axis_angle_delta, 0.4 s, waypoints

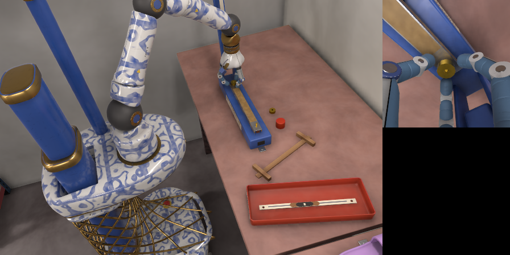R 498 175 860, 0 0 -100, -25 97 0, 34, tips 0 -25 147, 22 12 146, -22 13 147. Camera 130 -788 1662, 11 70 -71, 94 -30 -15

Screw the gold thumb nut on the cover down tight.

position: 0.0 0.0 0.0; rotation: -0.12 0.35 -0.93 0.3; gripper: 2.4; thumb: 0.0 0.6 0.0; index: -0.4 -0.2 0.0; middle: 0.4 -0.3 0.0
